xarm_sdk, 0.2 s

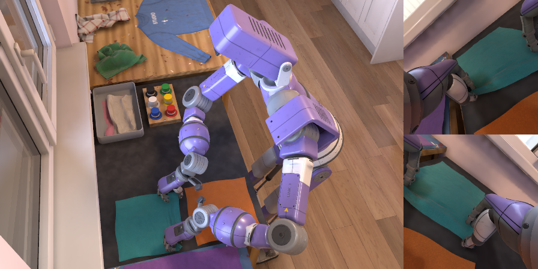R 468 78 -1, 3 0 -100, 100 -5 3, 34, tips 12 5 125, 21 54 126, 4 54 125, -13 56 122. L 478 261 -1, 3 0 -100, -100 5 -3, 7, tips 16 -31 124, 21 -53 125, 4 -54 125, -13 -56 121. Base. Camera 519 885 1392, -14 -61 -78, -97 23 -1
right.set_servo_cartesian([468.5, 78.4, -1.0, 178.4, -0.1, 87.1])
right.set_gripper_position(304)
right.move_thumb(11.9, 4.6, 124.6)
right.move_index(21.4, 53.8, 125.5)
right.move_middle(4.5, 54.0, 125.1)
right.move_ring(-12.6, 56.0, 121.8)
left.set_servo_cartesian([478.0, 261.0, -1.4, -178.4, -0.1, -92.6])
left.set_gripper_position(60)
left.move_thumb(15.9, -31.5, 123.7)
left.move_index(20.7, -52.6, 125.2)
left.move_middle(3.9, -53.9, 124.7)
left.move_ring(-12.7, -56.5, 121.4)
base.move(0.0, 0.0, 0.0)

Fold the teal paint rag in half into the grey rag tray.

right.set_servo_cartesian([468.1, 78.2, -4.0, 178.5, 0.1, 87.2])
right.set_gripper_position(227)
right.move_thumb(13.9, 17.1, 124.9)
right.move_index(21.5, 54.4, 125.7)
right.move_middle(4.5, 54.4, 125.2)
right.move_ring(-12.5, 55.9, 121.9)
left.set_servo_cartesian([477.3, 261.5, -4.2, -178.6, 0.0, -92.6])
left.set_gripper_position(163)
left.move_thumb(14.9, -20.1, 125.8)
left.move_index(20.8, -54.6, 125.8)
left.move_middle(3.9, -54.9, 125.8)
left.move_ring(-12.7, -56.3, 121.3)
base.move(0.0, -0.2, 0.0)
